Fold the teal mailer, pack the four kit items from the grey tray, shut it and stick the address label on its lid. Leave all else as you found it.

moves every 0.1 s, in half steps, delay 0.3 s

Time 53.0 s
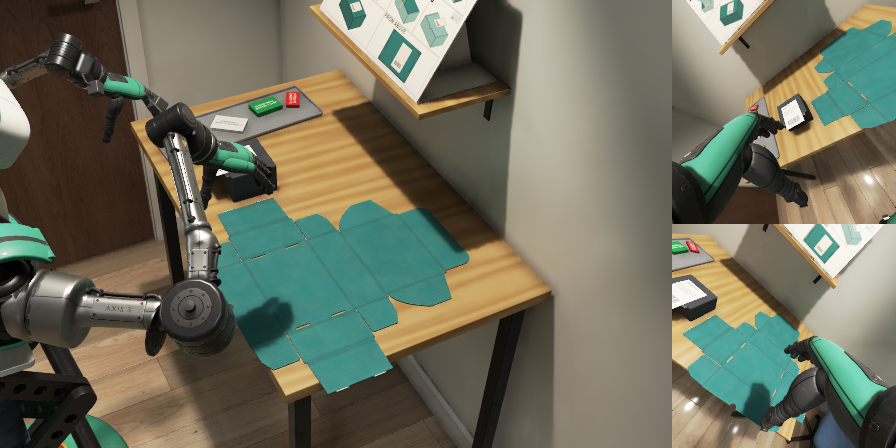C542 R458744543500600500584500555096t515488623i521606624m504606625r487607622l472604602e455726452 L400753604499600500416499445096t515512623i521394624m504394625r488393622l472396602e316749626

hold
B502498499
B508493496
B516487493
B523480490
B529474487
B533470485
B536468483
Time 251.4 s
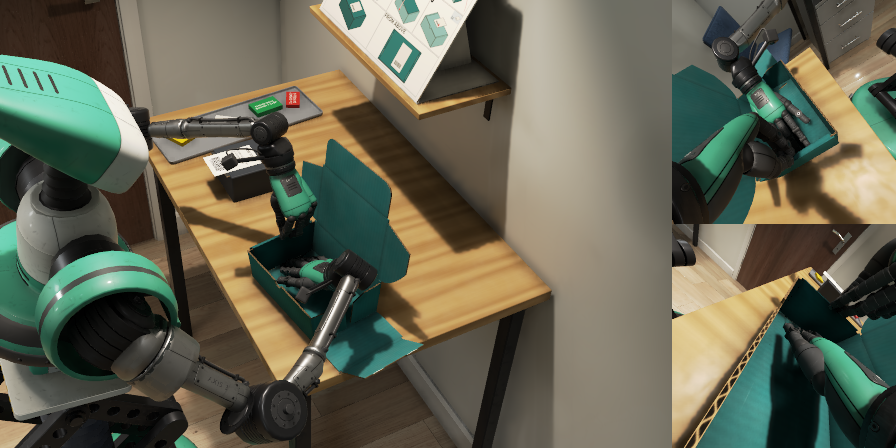C542 R494819545496600505442494581030t556604574i526642599m504654600r483645598l460623585e479779450 L478791570490599513443484580000t515460625i523451625m506453623r490459562l478460556e396759612

L494536510
Ri501501497 L494538510
Ri501501496 L494542510
Ri501502495m502491509 L494544510
Ri501503494
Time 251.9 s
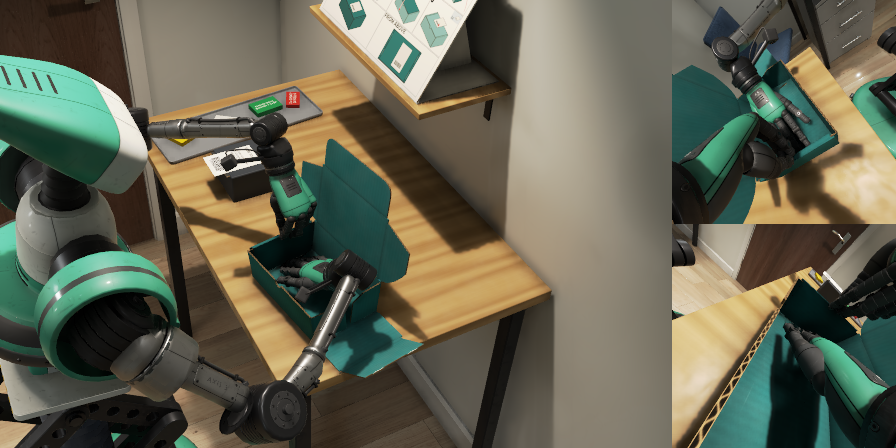C542 R494819545496600506442493582030t556604574i526642598m504654601r483645598l460623585e479779450 L478792570491599513442484580000t515461625i523451625m506453622r490459562l478460556e396759612

Ri500501500m503491510
hold
Ri499498504m503490510
hold
hold
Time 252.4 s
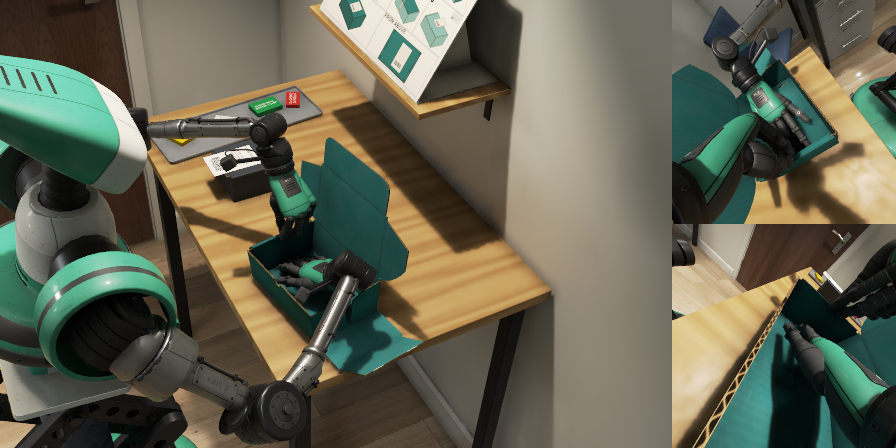C542 R494819545497600506442493582031t556604574i527644596m504655601r483645598l460623585e479779450 L478792570491599513442484580000t515461624i523451625m506453622r490459562l478460556e396759612

R503514501m504490510
R502516504m504490511 L496542509
R500516504 L495534507
R498518505m503489511 L495524507
Rm503490511 L496514506
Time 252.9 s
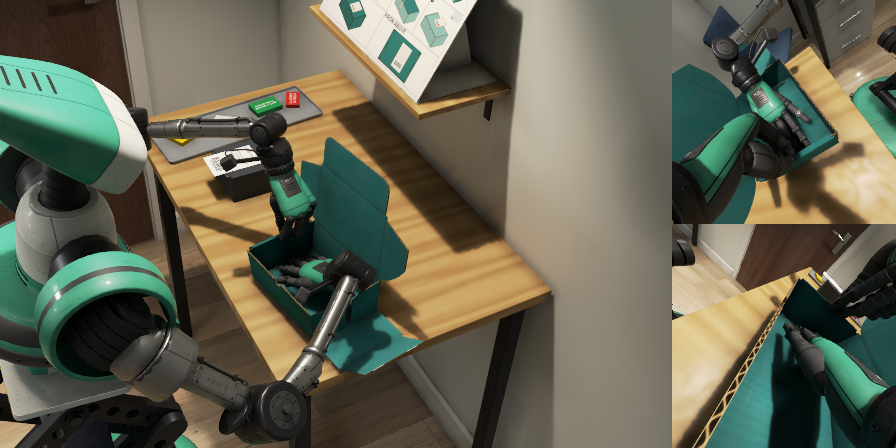C542 R494819546497600506443493582030t556604574i527644597m504654601r483645598l460623585e478779450 L478792570491599513442484580000t515461624i523451625m506453622r490459562l478460556e396759612

Rm502489511 L496504506
Rm501489511 L496498506
L496492506i500502499m500501500
Rm500489511 L496492509t500496499i500499500m500498500r500500501l500500501
Rm499488511 L493492513t500499500i500498500m500497500r500500502l500500502
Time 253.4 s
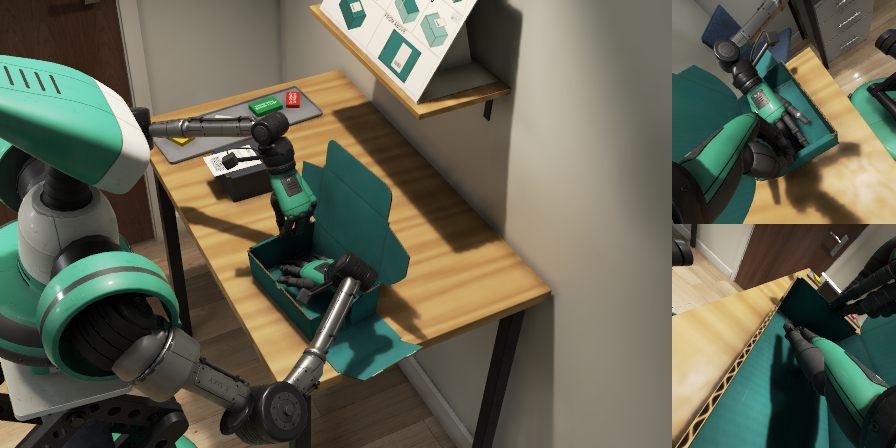C542 R494820546496600507442492581030t556604574i527644597m507654601r483645598l460623585e478779450 L478791570489599513443483580000t515459624i523450625m506452624r490459562l478460556e396759612

L491496513500500500500t500507500i501492500m500489501
Rm499488512 L491498513t500503500i500496500m500495501r500500502l500500502
Rm499488512 L491500513t500507500i500492500m500492500r500500502
Rm499487513 L491502513t500510500i500489500m500490500
L496504509t500513500i500487500m500488500l501501501
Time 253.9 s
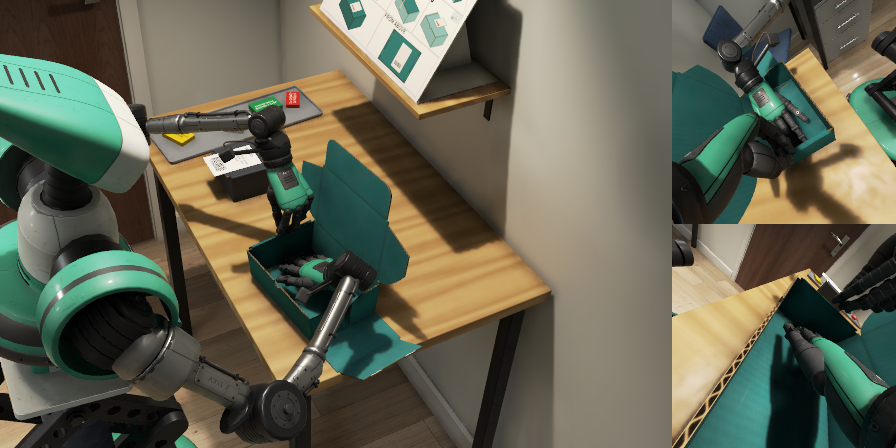C542 R493820547496600507442492581030t556604574i527644597m506654601r483645598l460623585e478779451 L476789573489599513443483580004t515462624i524444625m507443625r490460564l478460558e394758613

Rm499487513 L500506504
L501510502t500505500
Rm498487513 L501514502
L499516503m500497501
L500518504
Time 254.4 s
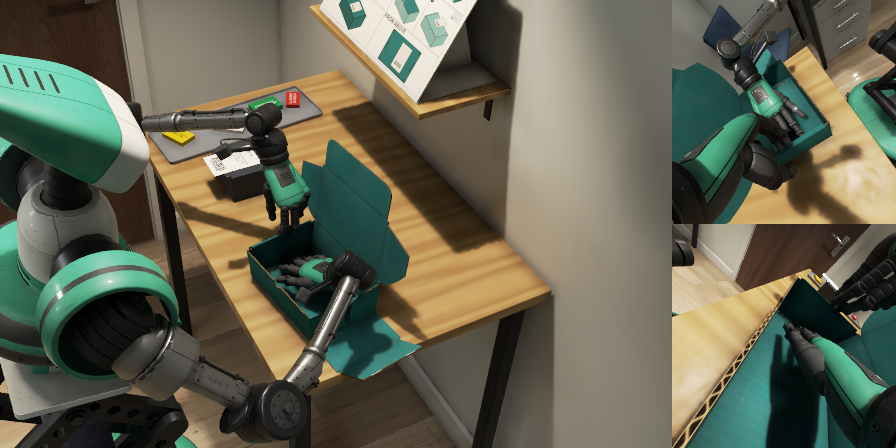C542 R493820547496600507442492581030t556604574i526644597m505654601r483645598l460623585e478779451 L475790575489599513443483580028t515475624i524431625m507433624r490460566l479461560e392758614

L498520505m500495503
L498520505m500494504
L497522508m500493505
Rm500486514 L497526508m500491505
Lm500490506
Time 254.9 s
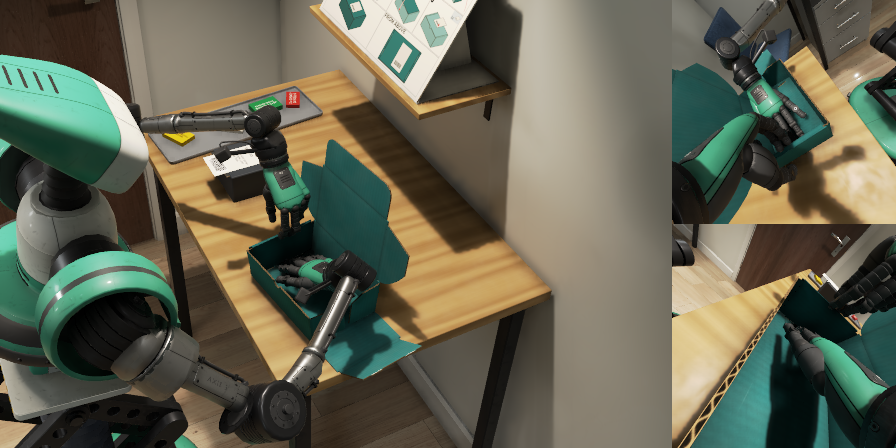C542 R493820546496600507442492581030t556604574i526644597m504654601r483645598l460623585e478779451 L475790574490599512443484580028t515476624i524430625m506435622r490460566l479461560e391758614

Lm500488506
Lm500487507
Lm501486507
Lm501485508
Lm501484508
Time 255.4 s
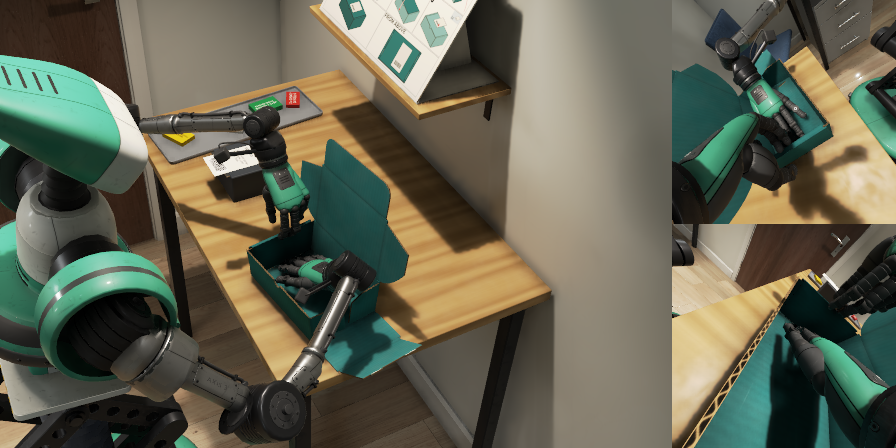C542 R493820546496600507442492581030t556604574i526644597m504654601r483645598l460623585e478779451 L475791574491599512443485581028t515476624i524430625m506436622r490460566l479461560e391759614

Rm501486514 L497526508m501483508
L496532511
Rm501486513 L496536511m501482507
Rm501487512 L496538511
L495542512m501481507
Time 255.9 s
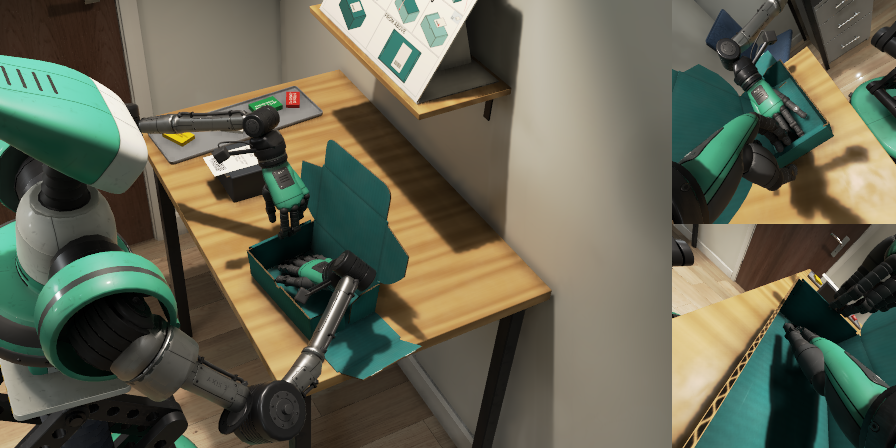C542 R493820546496600507442492581030t556604574i526644597m504654602r483645598l460623585e478779451 L475790574492599512443485580028t515476624i524430625m506435623r490460566l479461560e391759614

Rm501486513 L495544512
L495546512m500480508
Lm500479508
Rm502485514
Lm501477509
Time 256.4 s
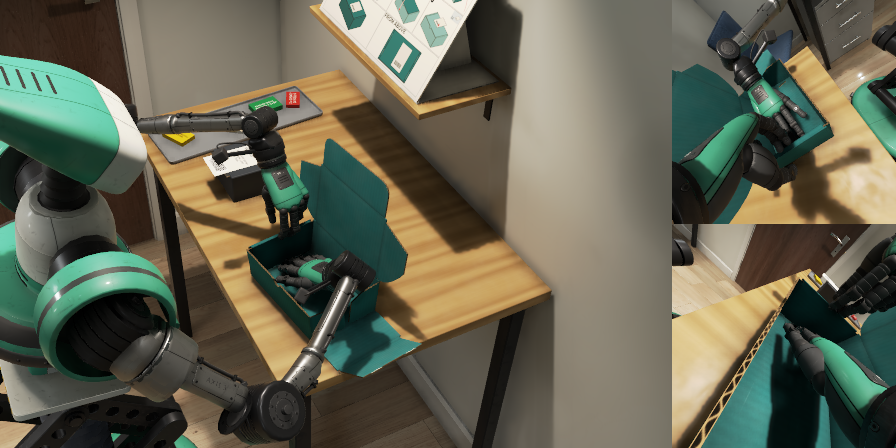C542 R493820546496600507442492581030t556604574i526644597m503654601r483645598l460623585e478779451 L475791574493599512442486581028t515476624i524430625m506436622r490460566l479461560e390759614

hold
hold
R505506497 L496532513m501476509
R507494496m503485514 L496522511
R512482492m503486513 L499512507m501477508
R514472488 L500504504t500503500i500497500m501475506
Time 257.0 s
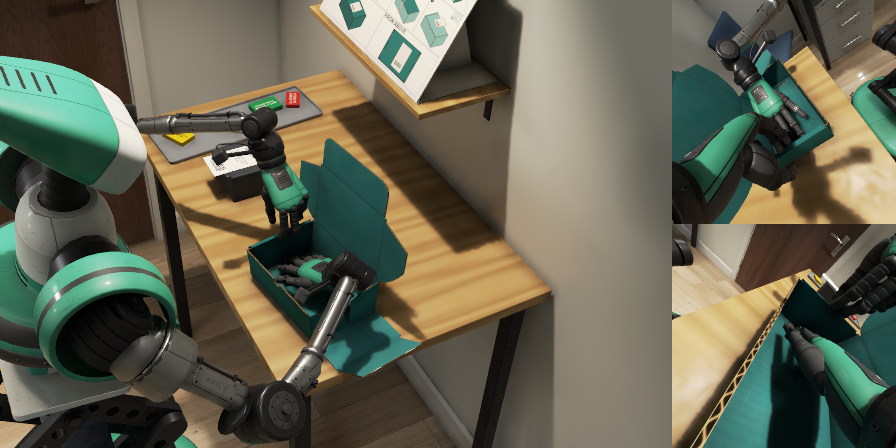C542 R493819546496600507442492581030t556604574i526644597m503653602r483645598l460623585e478779451 L475791575493599512442486581028t515476624i524430625m506434622r490460566l479461560e390759614

R519456479 L499496503t500505500i500496500m501474504
R525442470m500500499e521472480 L502488499t500503500i500498500m501477503
R533434454501500502500m498510491 L505486488496500502500t500506500i500494500m500478499
R540436442504500504500m498513488 L510486479491500496500t500509500i500491500m500486497
R549438433508500507500 L512488474489500492500t500508500i500492500m499507497
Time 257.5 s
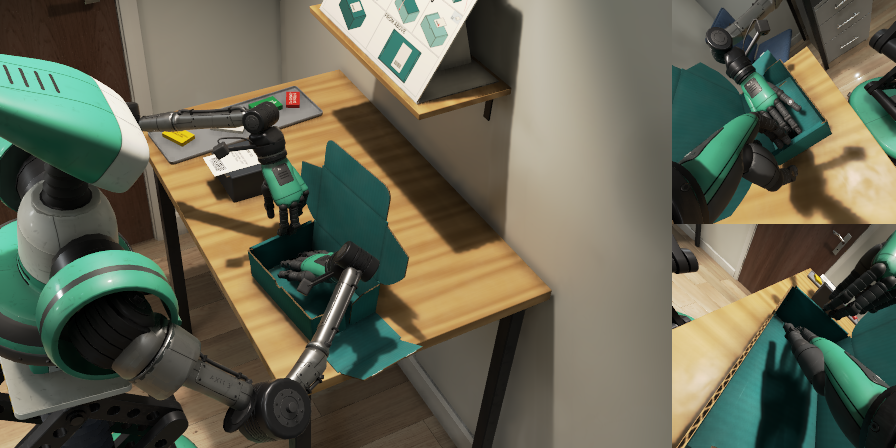C542 R497809542497600504442496581023t556604574i526644597m506640615r483645598l460623585e482775448 L474788576490599512442484580045t515480624i524427625m507413629r490460566l479461560e391758614

R554446426512498510500m500505495 L512494471489500492500m499515498
R561464418516498514500m500502498 L515498468489500492500m500515499
R566484413520500517500 L519502466490500494500e510506493
R571496410522500518500 L524508463m500503500
R571502410524500517500 L527516460
